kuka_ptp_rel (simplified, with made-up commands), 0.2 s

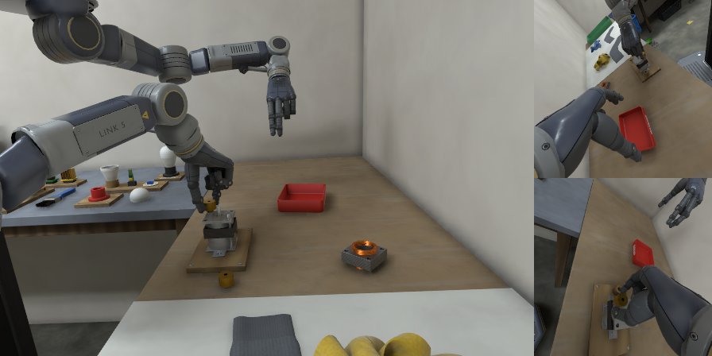R joints -11 45 -62 81 43 -66 -6, 358 211 99, 0 0 -100, 18 98 0, 18, tips 16 24 125, 15 69 126, 7 44 67, -9 40 59, -22 40 54. L joints 76 81 -77 48 111 -101 -100, 418 525 207, 0 0 -100, -28 96 0, 96, tips 15 12 123, 24 -105 124, 6 -106 125, -10 -40 66, -21 -39 60. Torso joints 627. Base. Camera 692 -389 326, -31 91 -26, 95 30 -6

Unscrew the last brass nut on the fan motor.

R: PTP_REL {A1 -4.56, A2 -3.36, A3 1.04, A4 3.82, A5 -20.23, A6 -5.99, A7 28.25}
R: GRIP(18.1)
R: SET_thumb({thumb_x -1.3, thumb_y -0.3, thumb_z -0.2})
R: SET_middle({middle_x 0.0, middle_y 1.3, middle_z 1.2})
R: SET_ring({ring_x 0.0, ring_y -1.3, ring_z 0.4})
R: SET_little({little_x 0.9, little_y -1.1, little_z 3.4})
